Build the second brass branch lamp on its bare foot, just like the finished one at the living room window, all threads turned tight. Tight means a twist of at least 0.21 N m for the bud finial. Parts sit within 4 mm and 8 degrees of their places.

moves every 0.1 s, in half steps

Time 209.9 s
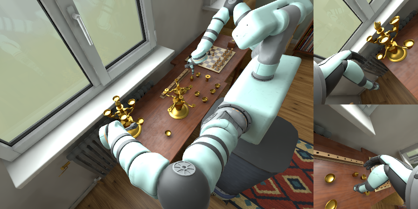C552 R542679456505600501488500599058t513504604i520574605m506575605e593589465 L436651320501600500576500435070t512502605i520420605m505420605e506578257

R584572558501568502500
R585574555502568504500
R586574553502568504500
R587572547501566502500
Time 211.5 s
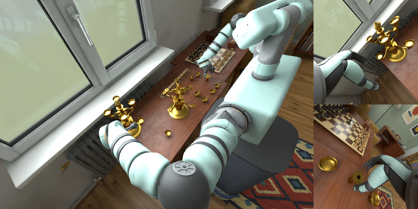C552 R579713477500600500581500558056t513505604i520574605m506574605e610614474 L436651320501600500576500435070t512502605i520420605m505420605e505578257

R504530500t500503500i500498500m500499500
R504524498t500510500i500495500m500495500
R502514499t500497500i500501500m500499500
hold
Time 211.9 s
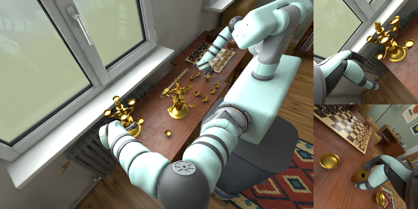C552 R579717477500600500582500558048t513511605i520571605m506571605e609618474 L436651320501600500576500435070t512502605i520420605m505420605e505578257

Rm500502500
R504500500m500501500
Rt500503500i500497500m500497500
Rt500505500i500495500m500495500
Ri500495500m500495500
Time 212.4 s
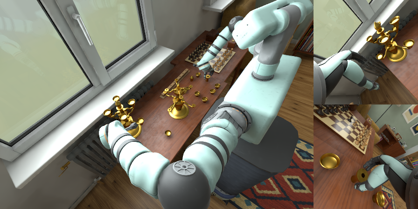C552 R579717477500600500582500558047t513509605i520569605m506569605e609618474 L436651320501600500576500435070t512502605i520420605m505420605e505578257

Rt500504500i500495500m500495500
Rt500504500i500495500m500495500
Rt500504500i500495500m500495500
Rt500504500i500495500m500495500
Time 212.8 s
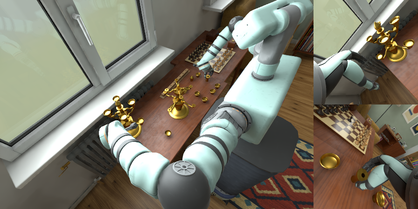C552 R579717477500600500582500558037t513513605i520563605m506563605e609618474 L436651320501600500576500435070t512502605i520420605m505420605e505578257

Rt500499500i500495500m500495500
Rt500502500i500499500m500499500
Rt500507499i500498499m500498499
Rt501513498i500497499m500497499
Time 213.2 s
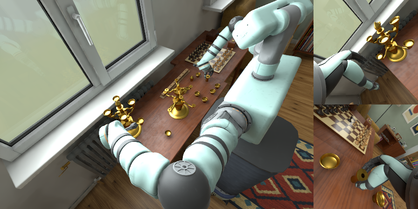C552 R579717477500600500582500558035t513514605i520562605m506562605e609618474 L436651320501600500576500435070t512502605i520420605m505420605e505578257

hold
Rt501512498i499494499m500494498
hold
R504498500
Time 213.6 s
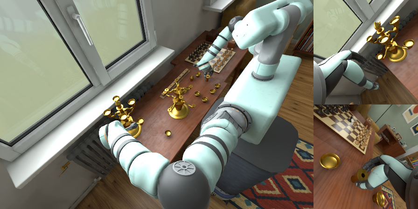C552 R579717477500600500582500558034t513515604i520561605m506561605e609618474 L436651320501600500576500435070t512502605i520420605m505420605e505578257

R504484500
R504468500
R502464499
R502470499
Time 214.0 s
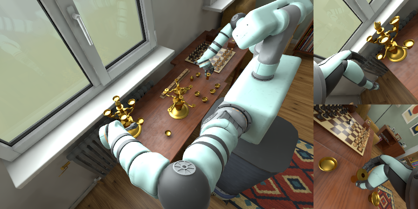C552 R579711477500600500582500558034t513515604i520562605m506561605e611614474 L436651320501600500576500435070t512502605i520420605m505420605e506578257

R503482501
hold
hold
hold
R494486488500504500500
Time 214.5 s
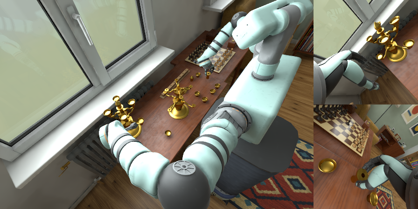C552 R579710477500600500582500557034t513515604i520562605m506561605e611612474 L436651320501600500576500435070t512502605i520420605m505420605e505578257

R480470474500508500500
R465452457500514500500
R453438443500518500500
R446430435499522498500
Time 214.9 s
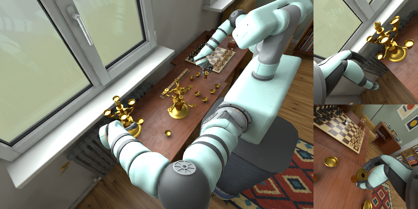C552 R571700469500600500587500549034t513515604i520562605m506561605e606608473 L436651320501600500576500435070t512502605i520420605m505420605e505578257

R444424434499524498500
R443422433500524500500
R443422433500526500500
R443422433497526499500
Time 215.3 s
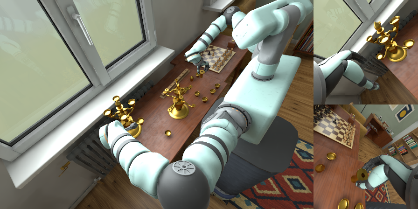C552 R558683454500600501595500533034t513515604i520561605m506561605e595601469 L436651320501600500576500435070t512502605i520420605m505420605e506578257

R443422433497526499500
R442422431498526501500e433484467
R442424431498526501500e434486464
R442426431499528498500e432488459
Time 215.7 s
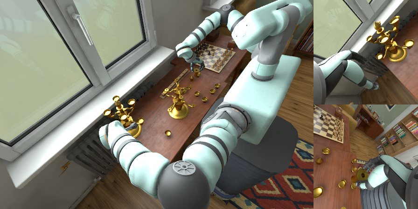C552 R545666440500600500599500514034t513515604i520561605m506561605e584596464 L436651320501600500576500435070t512502605i520420605m505420605e506578257

R441428429499530498500e431484453
R439432426498532501500e430488448
R438436424498532501500
R438444424498534501500
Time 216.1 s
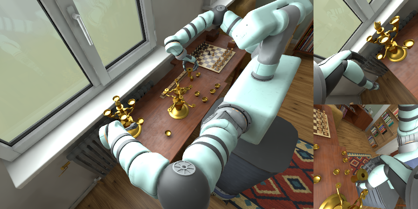C552 R530651424501600500600499491034t513515604i520561605m506561605e572593455 L436651320501600500576500435070t512502605i520420605m505420605e506577257

R438454424498536501500
R446470431498534501500
R456486441498528501500
R470498459499522503500
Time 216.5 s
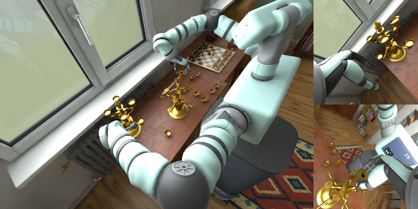C552 R517644410502600499594498467034t513515604i520561605m506561605e561595445 L436651320501600500576500435070t512502605i520420605m505420605e506577257

R484504474499516503500
R497504486
R504502494
hold
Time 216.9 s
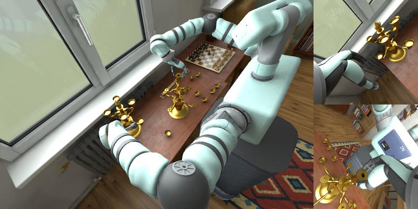C552 R514644406501600499592499460034t513515604i520561605m506561605e559597443 L436651320501600500576500435070t512502605i520420605m505420605e506577257

hold
hold
R508514498500502500500
R507526496502502499500
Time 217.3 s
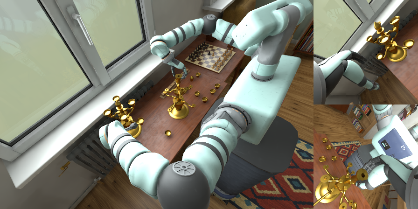C552 R514646406501600499591499460034t513515604i520561605m506561605e559598443 L436651320501600500576500435070t512502605i520420605m505420605e506577257

R505532497
R505536497
R508548498
R508560498
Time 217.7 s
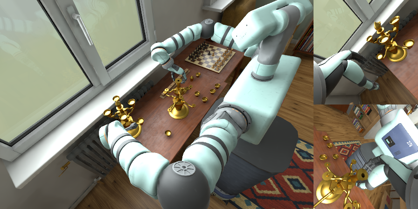C552 R514655406501600500591499460034t513515604i520561605m506561605e558603443 L436651320501600500576500435070t512502605i520420605m505420605e506577257

R506552499
R506536499
R506520499
hold
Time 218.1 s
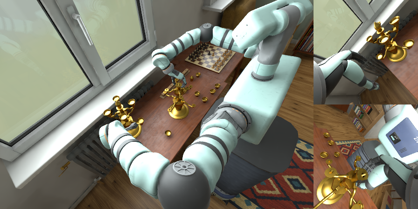C552 R514662406501600500591499460034t514515604i520562605m506561605e557608444 L436651320501600500576500435070t512502605i520420605m505420605e506577257

hold
hold
Rt499511498
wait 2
R506502499t500506499i500497499m500497499
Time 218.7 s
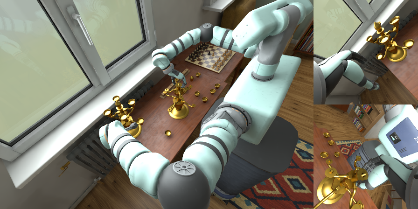C552 R514662406501600500591499460034t513515604i520562605m506562605e557608444 L436651320501600500576500435070t512502605i520420605m505420605e506578257

Rt501500500i500499500m500499500
Rt500499500i500501500m500501500
R506500499t500498500i500502500m500502500
Rt500498500i500502500m500502500
Rt500497500i500503500m500503500
Rt500492500i500508500m500509500
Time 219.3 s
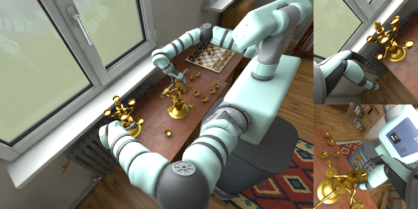C552 R514662406501600500591499460042t514511604i520566605m506565605e557608444 L436651320501600500576500435070t512502605i520420605m505420605e506577257

Rt499494500
hold
hold
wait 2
R506494499
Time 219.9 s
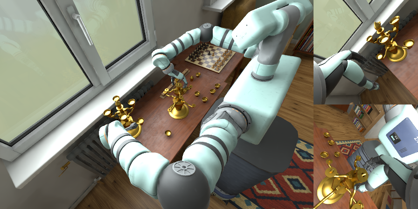C552 R514662406501600500591499460054t513506604i520572605m506573605e557608444 L436651320501600500576500435070t512502605i520420605m505420605e506577257

R506482499
R508474498
R508476498
R508484498
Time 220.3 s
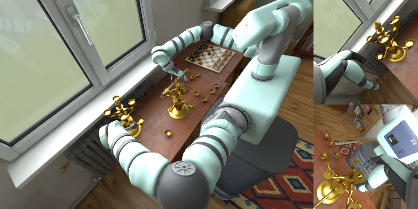C552 R514657406501600500591499460054t513506604i520572605m506573605e558605444 L436651320501600500576500435070t512502605i520420605m505420605e506577257

R506492499
hold
hold
hold
hold
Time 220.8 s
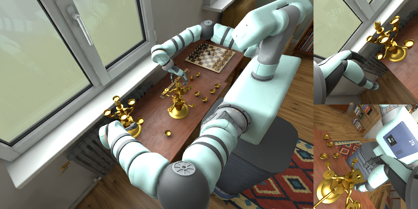C552 R513656406501600500591499460054t513506604i520572605m506573605e558604443 L436651320501600500576500435070t512502605i520420605m505420605e506577257

R521496519500508500500t500502500i500499500m499499500
R534492541500516500500t500507500i499497500m499497500e523510531
R549506569500528500500t500503500i500498500m500498500
R558526591500540500500t500503500i500498500
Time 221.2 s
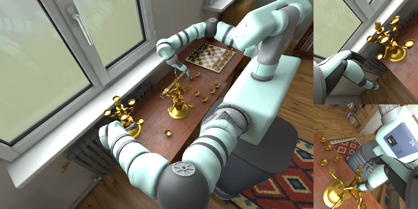C552 R521657417500600500584500445048t513510604i520570605m505571605e566607453 L436651320501600500576500435070t512502605i520420605m505420605e506578257

R559546598500548500500t500499500m500499500
R557562597499550498500
R551572595499552498500
R548576592500554500500
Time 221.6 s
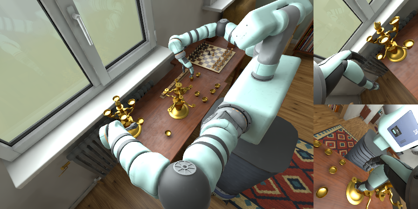C552 R532671439500600499556499417047t513510604i520569605m505570605e587617468 L436651320501600500576500435070t512502605i520420605m505420605e506578257

R545580592502554499500
R544582590502556499500
R543584588500558500500
R540586587501558502500
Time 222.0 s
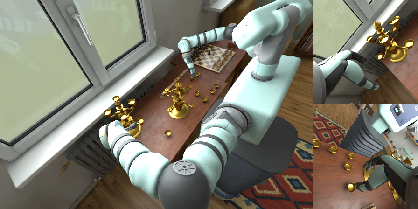C552 R540689459501600499516499401047t513510604i520569605m505570605e604627473 L436651320501600500576500435070t512502605i520420605m505420605e506578257

R538586586503560501500
R535582585503562501500
R530572575501556502500
R524560560501548502500
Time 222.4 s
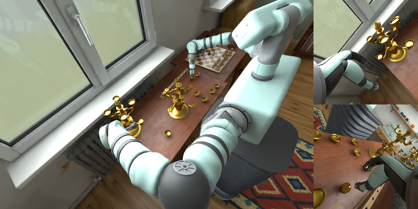C552 R547706477501600499472499404047t513510604i520569605m505570605e615637472 L436651320501600500576500435070t512502605i520420605m505420605e506578257

R518544543503534501500
R511528526503522501500
R505512511501512502500
R503502501
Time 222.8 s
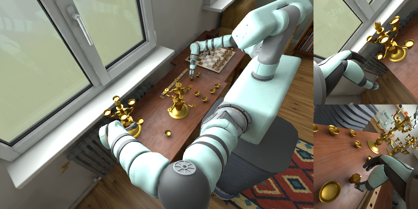C552 R549712482501600499458500409047t513510604i520569605m505570605e617641471 L436651320501600500576500435070t512502605i520420605m505420605e506578257

hold
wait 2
R504500498
hold
R503508496t500502500i500499500m500499500
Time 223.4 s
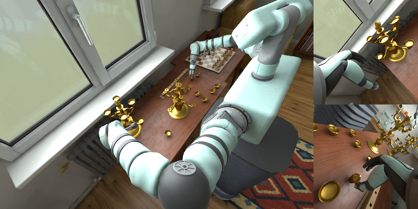C552 R549712482500600500458500409047t513510604i520569605m505570605e617641471 L436651320501600500576500435070t512502605i520420605m505420605e506578257

R500522496501500502500t500506500i500497500m500497500
R500532496t500501500i500499500m500499500
R502534495t500505500i500497500m500497500
R503532496t500499500i500499500m500499500
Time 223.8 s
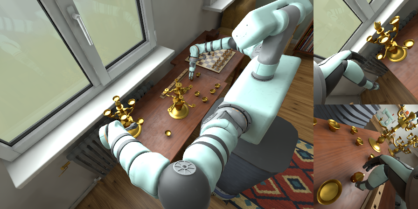C552 R548718482500600500458500409042t513513605i520567605m505568605e615644470 L436651320501600500576500435070t512502605i520420605m505420605e506578257

R505530497
R505520497i500501500
hold
Rt500499500
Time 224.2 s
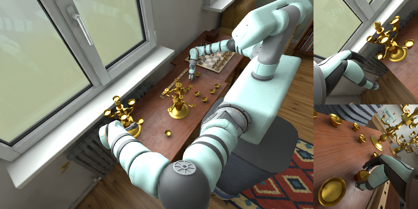C552 R548722481500600500459500409042t513512605i520567605m505567605e613647469 L436651320501600500576500435070t512502605i520420605m505420605e506578257

R505500497
hold
Rt500505500i500495500m500495500
hold
Rt500505500i500495500m500495500
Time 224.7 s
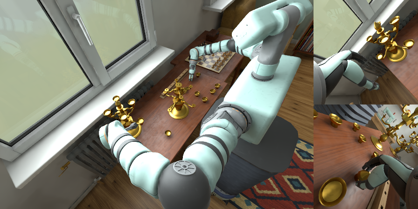C552 R548722481500600500459500409035t513516605i520563605m505563605e613647469 L436651320501600500576500435070t512502605i520420605m505420605e506578257

Rt500504500i500495500m500495500
Rt500504500i500495500m500495500
Rt500504500i500495500m500495500
Rt500499500i500495500m500495500
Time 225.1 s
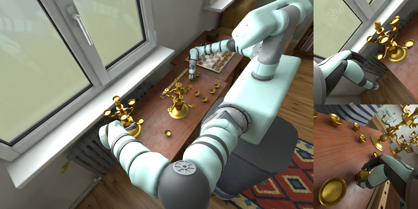C552 R548722481500600500459500409027t513518605i520557605m505558606e613647469 L436651320501600500576500435070t512502605i520420605m505420605e506578257

Rt500501500i500499500m500499500
Rt500508498i499498499m500497498
Rt501515497i499496499m500495498
Rt501519495i499493498m500493497
Rt501517496
Ri499492498m500492497
hold
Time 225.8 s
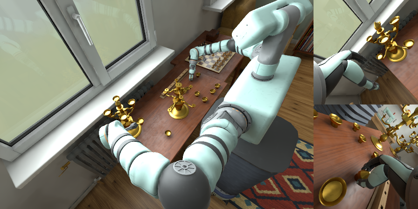C552 R548722481500600500459500409025t513520604i520557605m505557605e613647469 L436651320501600500576500435070t512502605i520420605m505420605e506578257

R504490498
R504474498
R504464498
R504464498
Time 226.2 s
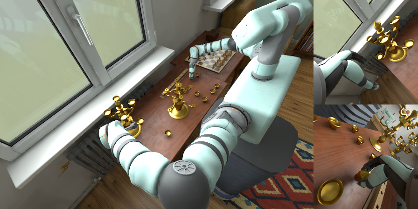C552 R548718482500600500458500409025t513520604i520557605m506557605e615644470 L436651320501600500576500435070t512502605i520420605m505420605e506578257

R504474498
R504488498
hold
hold
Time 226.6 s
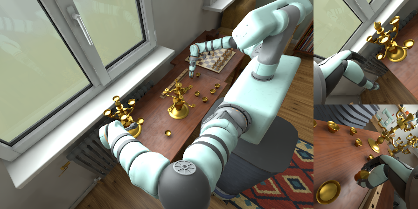C552 R548715481500600500458500409025t513520604i520557605m506557605e616643471 L436651320501600500576500435070t512502605i520420605m505420605e506578257

hold
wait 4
R497480486500486500500
R492458471500468500500
R483434455500450500500
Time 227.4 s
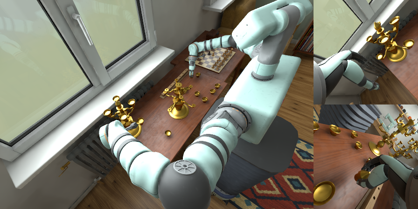C552 R547711479500600500469500405025t513520604i520557605m506557605e614640471 L436651320501600500576500435070t512502605i520420605m505420605e506578257

R480414443500434500500
R479402437500426500500
R479398432499424498500
R478396430499424498500
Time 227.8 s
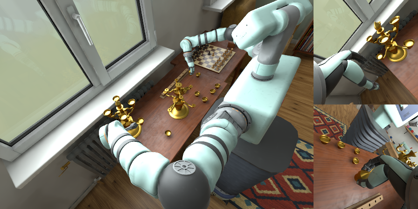C552 R541691466499600501521501402025t513520604i520557605m506557605e604627473 L436651320501600500576500435070t512502605i520420605m505420605e506578257

R479396428499424498500
R478400423499424498500
R475404421499424498500t502517496
R472412415499424498500
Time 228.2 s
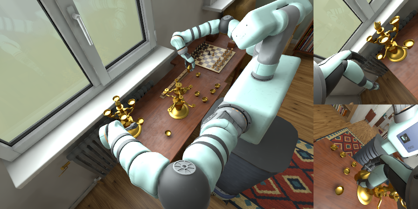C552 R535669450499600501571501430025t513520604i520557605m506557605e590612469 L436651320501600500576500435070t512502605i520420605m505420605e506578257

R469420410499424498500
R465430406499424498500
R462442400499424498500
R459456398500426500500
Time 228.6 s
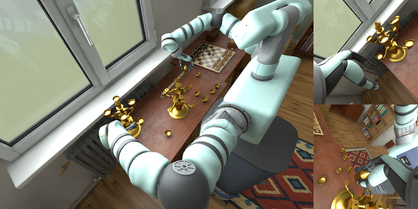C552 R526654430500600500598500481025t513520605i520557605m506557605e571596455 L436651320501600500576500435070t512502605i520420605m505420605e506578257

R457468399498430501500
R460482410498442501500
R467492427500454500500
R478498448500468500500
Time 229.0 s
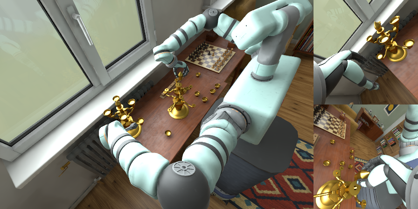C552 R516649410501600501597499526025t513520605i520557605m506557605e557587435 L436651320501600500576500435070t512502605i520420605m505420605e506577257

R488500468499480503500
R498500483499490503500
hold
R507502501498500501500
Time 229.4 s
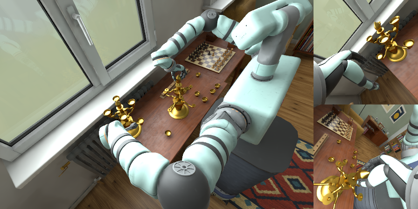C552 R513649405500600501594499535025t513520605i520557605m506557605e555586430 L436651320501600500576500435070t512502605i520420605m505420605e506577257

hold
R506500499
hold
hold
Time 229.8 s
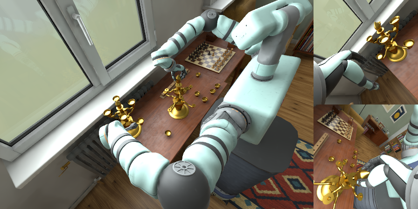C552 R513649405500600500594500535025t513520605i520557605m506557605e555587430 L436651320501600500576500435070t512502605i520420605m505420605e506578257

R507500501
hold
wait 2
R510502502
hold
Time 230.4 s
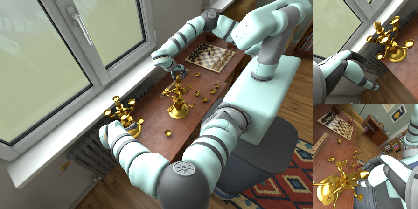C552 R514649406500600500594500535025t513520605i520557605m506557605e555587430 L436651320501600500576500435070t512502605i520420605m505420605e506578257

R507500501
hold
hold
R509508500e489518492
R512516501499498503500
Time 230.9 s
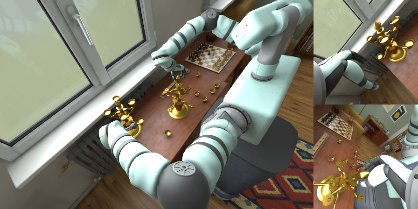C552 R514650406500600500594500535025t513520605i520557605m506557605e555588431 L436651320501600500576500435070t512502605i520420605m505420605e506577257

R510518502
R507518501
R506516499
R506512499 L505498497
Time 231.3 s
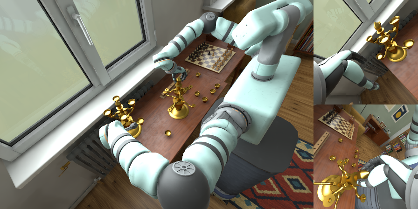C552 R514654406499600500593501536025t513520605i520557605m506557605e555591433 L436651320501600500576500435070t512502605i520420605m505420605e506577257

R506508499
hold
hold
hold
hold
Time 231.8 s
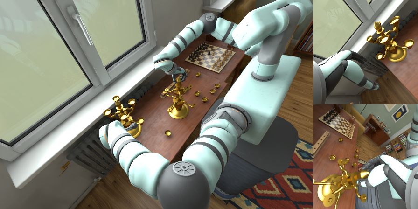C552 R514654406499600500593501536025t513520605i520557605m506557605e554591433 L436651320501600500576500435070t512502605i520420605m505420605e506577257

R507504501500526500500
R509504500500556500500
R508504498500582500500
R508504498500600500500
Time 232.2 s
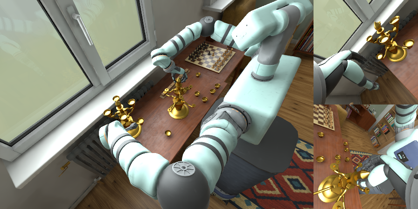C552 R514654406498600501599502490025t513520605i520557605m506557605e555597438 L436651320501600500576500435070t512502605i520420605m505420605e506577257

R506504499498608501500e518588552
R506504499498610501500
R506504499499612498500
R504504500499612498500
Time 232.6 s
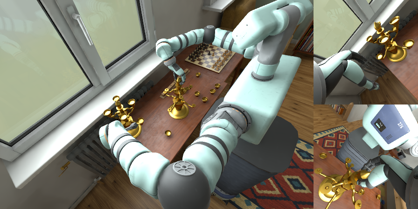C552 R514654406499600502560502420025t512520605i520557605m506557605e563616451 L436651320501600500576500435070t512502605i520420605m505420605e506577257

R504504500498610501500m499493498e546590537
R504504500498610501500
R504504500498612501500
R503504501498612501500
